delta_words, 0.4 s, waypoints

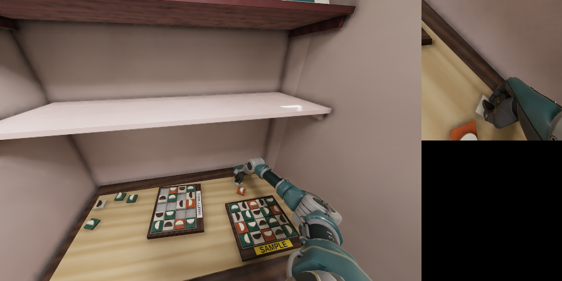R 169 654 649, -2 100 1, -39 -1 92, 11, tips 15 29 124, 15 66 125, 6 44 74, -10 41 65, -22 39 59. Base. Camera 693, 0 49 87, 100 0 0

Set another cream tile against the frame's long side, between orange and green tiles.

R down 2 away 1 tipaway 0 close 3t499499500i500493500m500500500r500500500l500500499 B500501500
